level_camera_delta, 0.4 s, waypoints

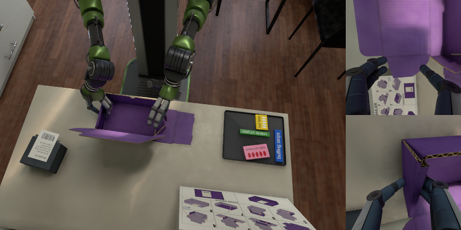R -280 999 430, 12 93 -35, 99 -16 -7, 7, tips 0 -5 145, 12 19 146, -12 19 146. L -39 847 333, -38 47 -80, 20 88 42, 69, tips 0 44 146, 12 -42 147, -12 -42 146. Base. Camera 1034, 2 92 39, 100 -2 0

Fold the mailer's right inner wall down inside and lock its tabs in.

R499485502500501500535t500474500i500518500m500518500 L500500500500501500501t500500500i500499500m500500500 B500500500
